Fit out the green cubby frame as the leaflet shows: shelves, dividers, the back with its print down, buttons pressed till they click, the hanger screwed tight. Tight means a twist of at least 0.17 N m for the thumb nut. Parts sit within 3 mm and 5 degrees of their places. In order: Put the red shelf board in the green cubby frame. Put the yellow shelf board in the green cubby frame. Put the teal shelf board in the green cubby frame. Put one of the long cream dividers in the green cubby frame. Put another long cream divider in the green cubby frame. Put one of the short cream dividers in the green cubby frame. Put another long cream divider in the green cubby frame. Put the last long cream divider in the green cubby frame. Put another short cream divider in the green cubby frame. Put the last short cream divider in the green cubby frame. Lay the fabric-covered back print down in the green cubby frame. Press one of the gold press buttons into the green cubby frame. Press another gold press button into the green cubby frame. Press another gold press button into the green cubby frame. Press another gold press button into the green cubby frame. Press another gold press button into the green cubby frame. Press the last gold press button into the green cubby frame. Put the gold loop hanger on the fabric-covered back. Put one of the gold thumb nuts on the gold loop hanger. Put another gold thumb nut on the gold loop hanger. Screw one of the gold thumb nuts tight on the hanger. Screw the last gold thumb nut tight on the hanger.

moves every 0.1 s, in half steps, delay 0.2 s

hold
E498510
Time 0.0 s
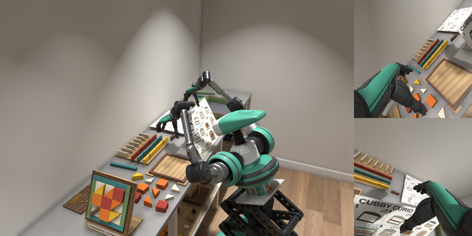C525 R528690707500600500426500568096t515488623i521606624m504606625r487607622l472604602e603700715 L492692603500600501574500433096t515512623i521394624m504394625r487393622l472396602e527707533

E495535
E490567
E487591
E486595
E489575
hold
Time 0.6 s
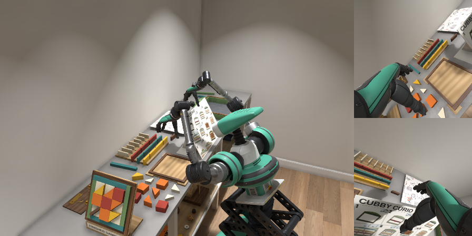C525 R528690707500600500426500568096t515488623i521606624m504606625r487607622l472604602e603700715 L492692603500600501574500433096t515512623i521394624m504394625r487393622l472396602e527707533

hold
hold
hold
hold
hold
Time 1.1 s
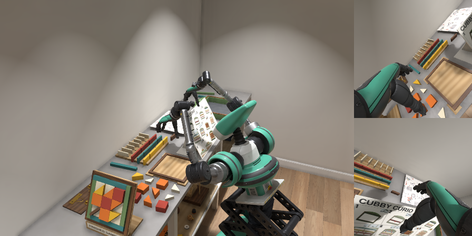C525 R528690707500600500426500568096t515488623i521606624m504606625r487607622l472604602e603700715 L492692603500600501574500433096t515512623i521394624m504394625r487393622l472396602e527707533

hold
R501494499 L501496499
R504482496e509480495 L504484496e506486495
R506468495501500501500e517462492 L506470495501500501500e510468490
R507452493e523444490 L507456493e516450485
R506448495501500501500e520440487 L507448496501500501500e516440485
R503440497e519434479 L503440497e519430488
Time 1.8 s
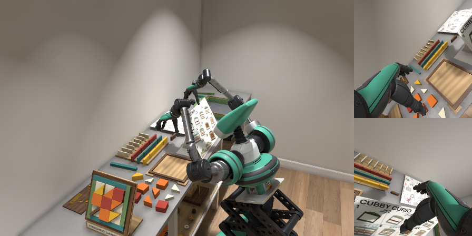C525 R528685706499600500426499568096t515488623i521606624m504606625r487607622l472604602e605696713 L493688602500600501574501433096t515512623i521394624m504394625r487393622l472396602e529704533

R500444500e516438482 L500444500e517434489
R500450500e515442484 L499450501e515436489
R500454500e515444486 L499454501e513440488
R501454501e515446486 L500454500e513442488
R500454500e515446486 L500456500e515442489
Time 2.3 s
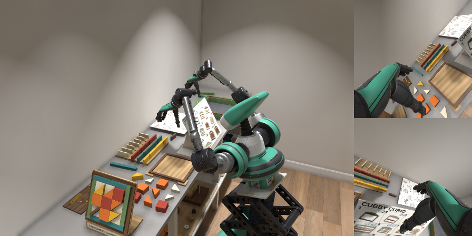C525 R529671705499600501426499567096t515488623i521606624m504606625r487607622l472604602e609679709 L493674602500600501574501433096t515512623i521394624m504394625r487393622l472396602e533687530

R499456501e512448486 L500456500e513442491
R499456501e512448486 L500456500e513444491
R499458501e510450488 L499456501e512444492
R500460500e510452488 L499458501e509444492
R499458501e509450486 L499458501e510444493
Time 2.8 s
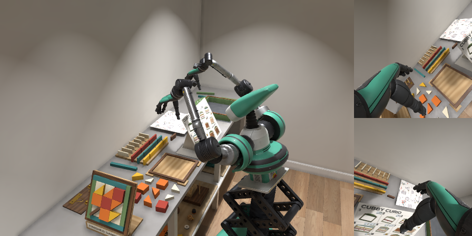C525 R529660706499600501426499568096t515488623i521606624m504606625r487607622l472604602e612666705 L493662602500600501574501433096t515512623i521394624m504394625r487393622l472396602e537671527

R499460501e508452485 L500460503e510446493
R497462503e506454486 L500460503500500500500e509448495
R497462503e506454486 L499460501e507448496
R497466503499500499500e505456487 L497462503e507450496
R497472503e507460493 L497472503500500500500e505454493
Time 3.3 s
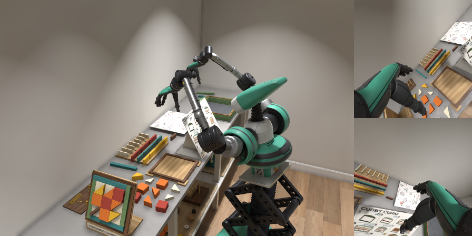C525 R529650706499600501426499567096t515488623i521606624m504606625r487607622l472604602e615653701 L493652602500600501574501433096t515512623i521394624m504394625r487393622l472396602e539657526

R497484503e507472499 L497486503e500470494
R498496504 L497496503499500499500
hold
L499498501500500500500
R500496500
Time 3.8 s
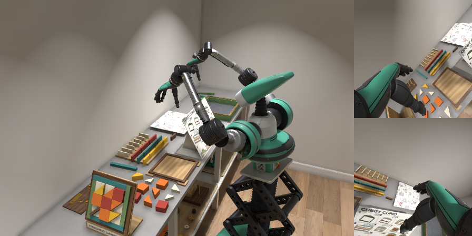C525 R528646707500600500426500567096t515488623i521606624m504606625r487607622l472604602e616645699 L492647603501600500574500433096t515512623i521394624m504394625r487393622l472396602e540648525

hold
hold
R501498499499500501500
R499500496496500501500
R496506493490500504500
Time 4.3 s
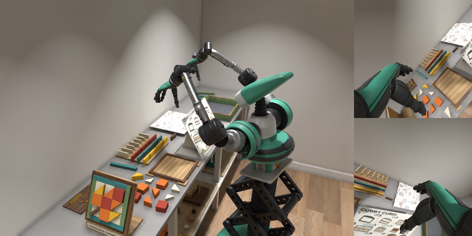C525 R528646707500600500426500567096t515488623i521606624m504606625r487607622l472604602e616645700 L492647603500600500574500433096t515512623i521394624m504394625r487393622l472396602e540648525

R492510488484498506500
R491512484477498510500e508506514
R488514478470498512500e512508516
R488514473463498513500e513514520
R489514467456498514500e512520525
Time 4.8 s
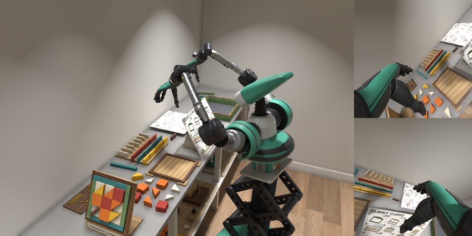C525 R526648703494599487425505566096t515488623i521606624m504606625r487607622l472604602e616647702 L492647603500600500574500433096t515512623i521394624m504394625r487393622l472396602e540648525

R490510463448498515500e515522527
R492506459441500516500e517524530
R496496457434502514500e523526531
R500486456425506513500e526532534
R504476458416506510500e526536534
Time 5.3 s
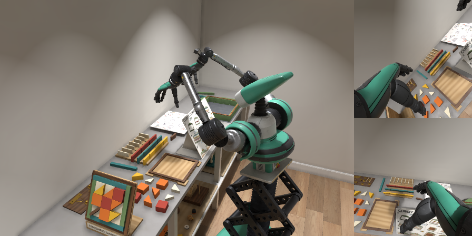C525 R523650693483583447423523560096t515488623i521606624m504606625r487607622l472604602e620652708 L492647603500600500574500433096t515512623i521394624m504394625r487393622l472396602e540648525

R509464462411508507500e528540534
R511446465405506506500e530542532
R511418462399504512500e530540529
R511396462396504517500e529534525
R514382474393504517500e526534522
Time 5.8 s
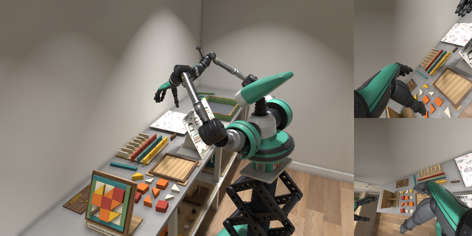C525 R524639681475523406423554534096t515488623i521606624m504606625r487607622l472604602e627660716 L492647603500600500574500433096t515512623i521394624m504394625r487393622l472396602e540648525

R517378498389504510500e522536521
R519384526384504504500e525530518
R516406556381506495500e528536518
R513430578380506488500e529536517
R504456586386506483500e519530512
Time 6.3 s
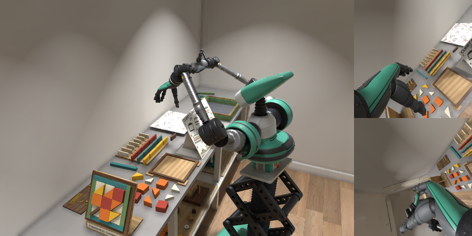C525 R527607680472435429418555482096t515488623i521606624m504606625r487607622l472604602e633669721 L492647603500600500574500433096t515512623i521394624m504394625r487393622l472396602e540648525

R494470576399510482500
R487490556413514480500
R480514543425518474500e496510501
R479536536430518469500e492506500
R479562528435516462500e492508500
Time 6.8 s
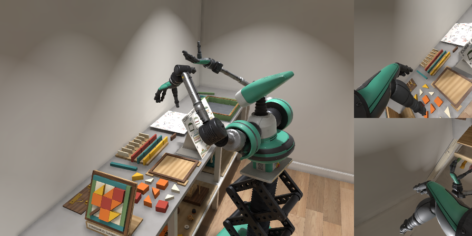C525 R526598702457410507422534448096t515488623i521606624m504606625r487607622l472604602e637675724 L492647603500600500574500433096t515512623i521394624m504394625r487393622l472396602e540648525

R488574525435516456500e493502498
R504582545424514453500e503498500
R531580586397514456500e524498505
R559576617373516465500e534498507
R581568613364520474500e539498507
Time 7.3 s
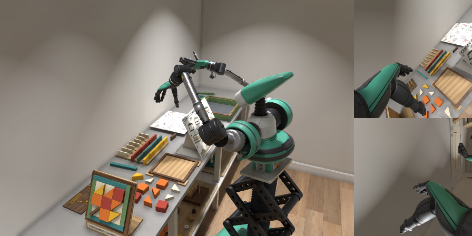C525 R522616714436452560425526439096t515488623i521606624m504606625r487607622l472604602e636676724 L492647603500600500574500433096t515512623i521394624m504394625r487393622l472396602e540648525

R589566584369520477500e541496506
R594560552376518478500e539496504
R592558526386518477500e541496503
R589564513399522474500
R582576509413526468500
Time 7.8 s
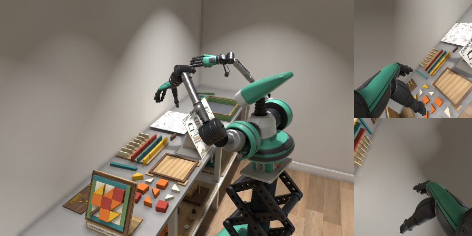C525 R544637736446549568416476451096t515488623i521606624m504606625r487607622l472604602e647676726 L492647603500600500574500433096t515512623i521394624m504394625r487393622l472396602e540648525

R573580508428528466500
R566578507439530467500e528504501
R561570504447530467500e527502500
R557558499456528470500e521502499
R550542498464524476500e523500498
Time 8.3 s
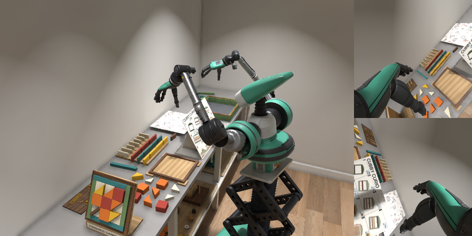C525 R564658737477593528403479490096t515488623i521606624m504606625r487607622l472604602e656677726 L492647603500600500574500433096t515512623i521394624m504394625r487393622l472396602e540648525

R541536497471520480500
R533526497477516484500
R524520499485512487500
R514512501492506491500
R506504500496502496500
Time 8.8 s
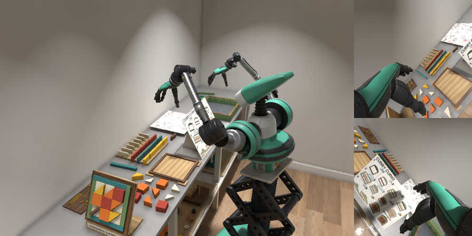C525 R576668735497600503401497512096t515488623i521606624m504606625r487607622l472604602e661678726 L492647603500600500574500433096t515512623i521394624m504394625r487393622l472396602e540648525

R501500499
hold
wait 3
Li501500500r500505501
Lm501500500r500528499l501515506
Li502500500m502500500r501560478l505546502
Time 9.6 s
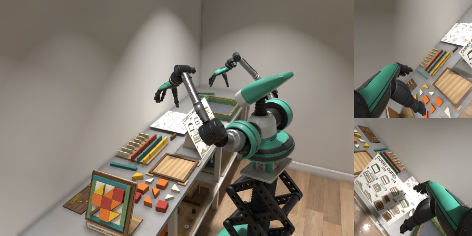C525 R577670735500600500401500514096t515488623i521606624m504606625r487607622l472604602e661678726 L492647603500600500574500433096t515512623i521394624m504394625r487393622l472396602e540648525

Lr502557452l507562477
Lr505531448l505545454
Ll503516459
Ll501501482
Ll501499495
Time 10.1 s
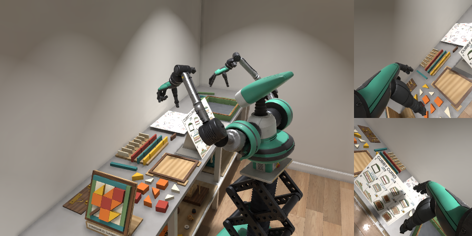C525 R577670735500600500401500514096t515488623i521606624m504606625r487607622l472604602e661678726 L492647603500600500574500433096t515512623i523394624m506394625r490460571l478463572e540648525

L499500499
L493504493501500499500l500499497
L482514481503498497500l500500498
L469526466506496497500
L455542457507496496500e488552475
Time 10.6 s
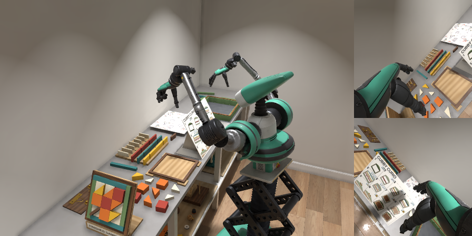C525 R577670735500600500401500513096t515488623i521606624m504606625r487607622l472604602e661678726 L491648602501600501574500433096t515512623i523394624m506394625r490460566l479461560e540648524

L445560453509496492500e484566474
L444580460510498490500e477580478
L444596475509504489500e467594487
L449610501507510490500e459598503
L459614530505516490500
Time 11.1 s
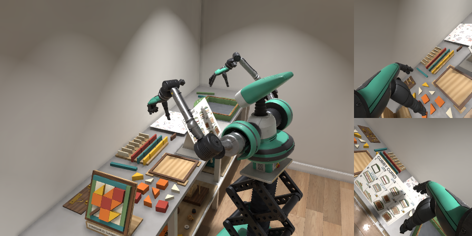C525 R577669735500600500401500513096t515488623i521606624m504606625r487607622l472604602e661678726 L479663592507599509576501435096t515512623i523394624m506394625r490460566l479461559e536663519

Re501500501 L475612564503524494500e448598538
L492606595500530497500e444594554
L508590621500536503500e442582576
L525572635498540507500e446562586
L539552639497540511500e454542586
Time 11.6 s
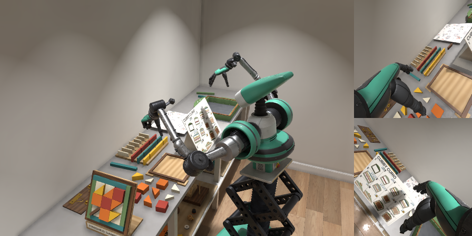C525 R577669735500600500401500513096t515488623i521606624m504606625r487607622l472604602e661679726 L473690606515598510562499422096t515512623i523394624m506394625r490460566l479461559e523688525

L550536631495538515500e461526585
L554522617495534515500e469516581
L552512597495530515500e476506568
Re504496499 L541506574497524514500e484500553
L528504548498516510500e492502532
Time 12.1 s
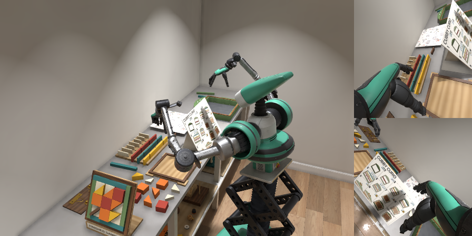C525 R577670735500600500401500514096t515488623i521606624m504606625r487607622l472604602e661679726 L483701639506600502533499405096t515512623i523394624m506394625r490460566l479461559e512699547

L515500522
L505500506501502501500
hold
hold
hold
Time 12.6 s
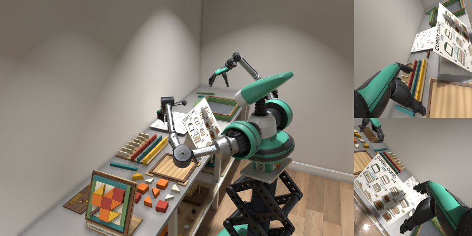C525 R577670735500600500401500514096t515488623i521606624m504606625r487607622l472604602e661678726 L488702648500600500523500403096t515512623i523394624m506394625r490460566l479461559e509699556

hold
B504494508
B512483523
B522470540
B530461552
B535455560
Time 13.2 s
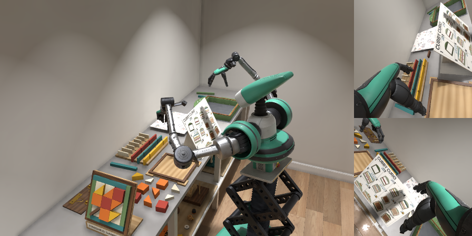C525 R574669735500600501401500511096t515488623i521606624m504606625r487607622l472604602e659678730 L487702646500600501526501403096t515512623i523394624m506394625r490460566l479461559e511699556

B537454563
B534457560
B529464551
B520474537
B510486519
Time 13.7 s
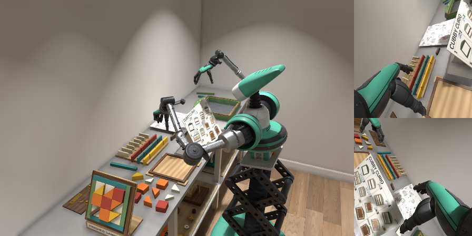C525 R549670752500600500400500491096t515488623i521606624m504606625r487607622l472604602e633678761 L482702646500600500545500411096t515512623i523394624m506394625r490460566l479461559e524699560

hold
hold
hold
hold
hold
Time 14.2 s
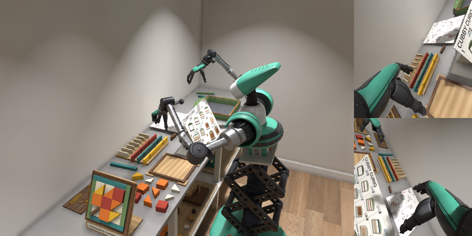C525 R540669754500600500401500484096t515488623i521606624m504606625r487607622l472604602e623678770 L480702644500600500551500414096t515512623i523394624m506394625r490460566l479461559e528699562

hold
hold
hold
hold
hold
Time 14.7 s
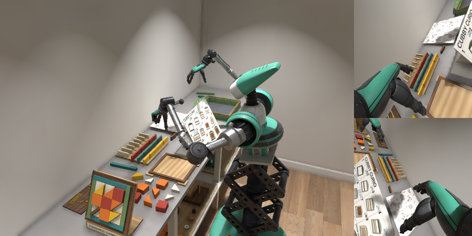C525 R540670754500600500401500484096t515488623i521606624m504606625r487607622l472604602e624678770 L480702644500600500551500414096t515512623i523394624m506394625r490460566l479461559e528699562

L492510511500496500500t500496501i500507501m500504500
L483522524500490500500t500490501i500513501m500510500
L469540542500484500500t500489501i501514500m500512500
L456554557500478500500t500487500i501511500m500512500
L447564570500472500500t500488500i500512500m500512500
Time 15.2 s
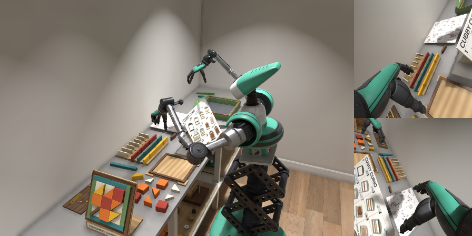C525 R540669754500600500401500484096t515488623i521606624m504606625r487607622l472604602e624678770 L479704646500600500553500415092t515507624i523403626m506399625r490460566l479461559e527700564

L444570576501470502500t500488500i500513500m500512500
L444570576501470502500t500487500i500512500m500512500
L443572574501470502500t500489500i500512500m500512500
L443570574501468502500t500490500i500512500m500512500
L443572574501468502500t500491500i500505500m500512500
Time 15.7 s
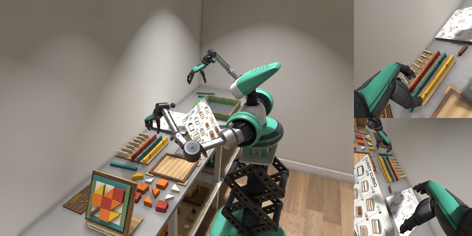C525 R540670754500600500401500484096t515488623i521606624m504606625r487607622l472604602e624678770 L466720663501600500571499429052t515488624i524423625m506419625r490460566l479461559e522705579

L444572576499468503500t500490500i500505500m500505500
L446572573499468503500t500497500i500502500m500505500
L456572561501474502500t500496500
L467570543502482504500t500497499i500502499m500503499
L480560523t501489497i499506498m500505498r500500498l500499498
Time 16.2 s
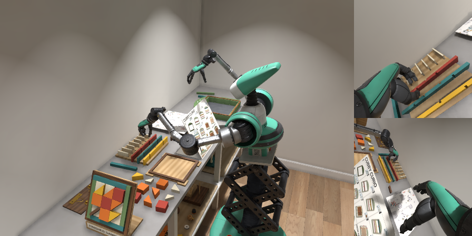C525 R540670754500600500401500484096t515488623i521606624m504606625r487607622l472604602e624678770 L451738681501600499587498451025t515474625i524435625m506433625r490460566l479461559e520708601

L491542509t500499500i500500501m501500500r499500500l501500500
L498522501i500498501l500500501
Lm500498501r500500501l500500501
hold
hold
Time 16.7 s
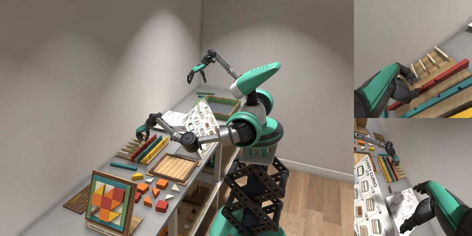C525 R540670754500600500401500484096t515488623i521606624m504606625r487607622l472604602e624678770 L447751687500600500591500458018t515469624i524436626m507436625r490460566l479461559e522711610

L501508502e497496499
L501518502
L503528501
L503534501
L503536501
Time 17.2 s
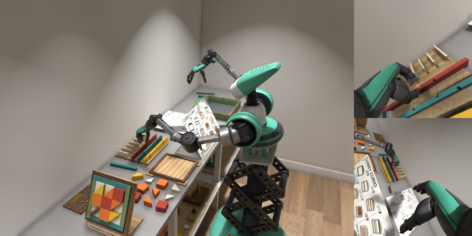C525 R540670754500600500401500484096t515488623i521606624m504606625r487607622l472604602e624678770 L447754688500600500591500458021t515471624i524435625m506435625r490460566l478461559e522711610

L502534499
L500524500500498500500
L500516500
L500508500
hold
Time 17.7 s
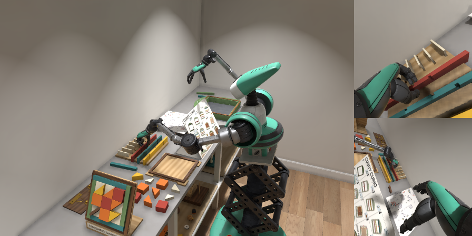C525 R540670754500600500401500484096t515488623i521606624m504606625r487607622l472604602e624678770 L447762688500600500591500458021t515471624i524435625m506435625r490460566l478461559e523714611

hold
Lt500497500i500503500m500503500
Lt500495500i500505500m500505500
Lt500495500i500505500m500505500
Lt500496500i500505500m500505500
Lt500496500i500505500m500505500
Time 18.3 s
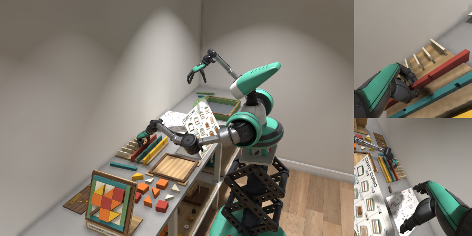C525 R540670754500600500401500484096t515488623i521606624m504606625r487607622l472604602e624678770 L447762688500600500591500459015t515469624i524438626m506438625r490460566l478461559e523714611

Lt500498500i500506500m500505500
Li500501499m500501499
Lt500494498i499502499m500502499r500500499
Lt501489496i499503498m500503498r500500497l501500497
Lt501490497
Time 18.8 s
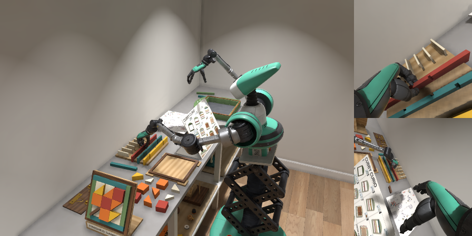C525 R540670754500600500401500484096t515488623i521606624m504606625r487607622l472604602e624678770 L447762688500600500591500459008t515467625i524444626m506443626r490460566l478461559e523714611

Li499505499m500505498r500500497
Lr500500497l501500498
Lr500500497l501500498
hold
Li499505498r500500497l500500498
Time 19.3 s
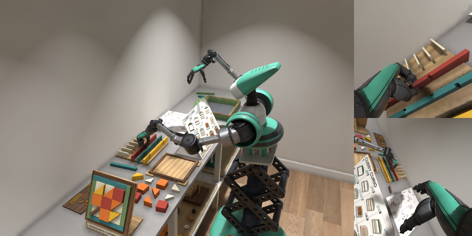C525 R540670754500600500401500484096t515488623i521606624m504606625r487607622l472604602e624678770 L447762688500600500591500459007t515465624i524443626m507443626r490460562l479461556e523714611

hold
L502496499r500499497l500500498
L502492499
L500476500
L500456500r499499499l500499499
L502434499
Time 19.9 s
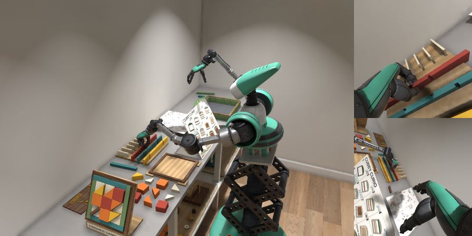C525 R540670754500600500401500484096t515488623i521606624m504606625r487607622l472604602e624678770 L447762688500600500591500459007t515465624i524443626m507443625r491460557l479461552e523714611

L504414498
L509400491500504500500r500498499l500499499
L518396482500508500500
L530398470499510498500e486468458
L539398461499514498500e488470448
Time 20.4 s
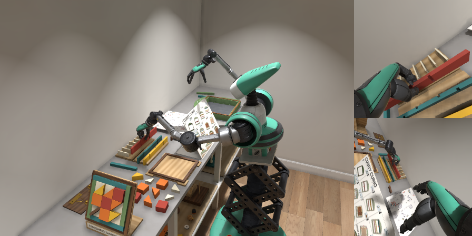C525 R540670754500600500401500484096t515488623i521606624m504606625r487607622l472604602e624678770 L448745687500600500591500458007t515465624i524443626m507443625r490458556l478459551e521709609

L545400456499516498500e493472444
L546400453500516500500
L548400452500516500500
L548400452499516498500
L547400455499516498500
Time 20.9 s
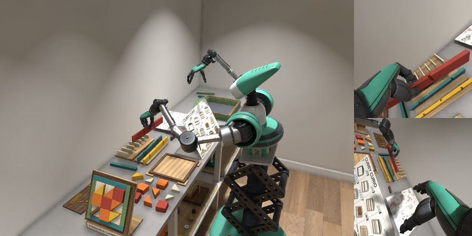C525 R540669754500600500401500484096t515488623i521606624m504606625r487607622l472604602e624678770 L457719678499600500586501448007t515465624i524444626m507443625r490457556l478459551e519702596

L547400455499516498500
L548402452499518498500
L552408448499518498500
L559418443499520498500
L564428435499522498500e509476454
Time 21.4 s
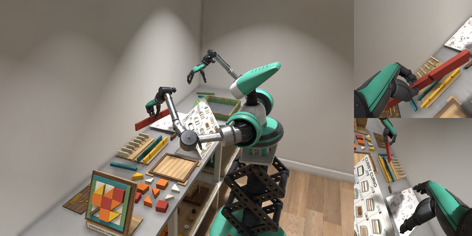C525 R540670754500600500401500484096t515488623i521606624m504606625r487607622l472604602e624678770 L469695666499600500577501437007t515465624i524444626m507443625r490457556l478459551e518695588

L571438430499526498500
L575444426499526498500e517476438
L573448427499526498500e521472434
L572448429499524498500e526464434
L561456442499520498500e524472448
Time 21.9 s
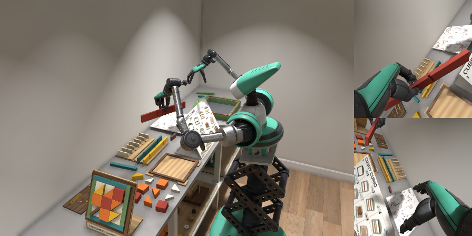C525 R540670754500600500401500484096t515488623i521606624m504606625r487607622l472604602e624678770 L486677650499600500564501423007t515465624i524444626m507443626r490457556l478459551e521689576

L543468457499516498500e518480464
L525482474499510498500e512486479
hold
hold
hold
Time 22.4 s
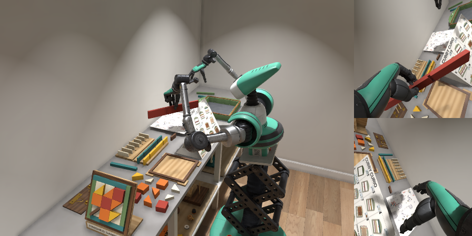C525 R541670754500600500401500484096t515488623i521606624m504606625r487607622l472604602e624678770 L499668637499600500551500414007t515465624i524444626m507443626r490457556l478459551e526683564

hold
L502498499
B499498500
B498494500
B497489500
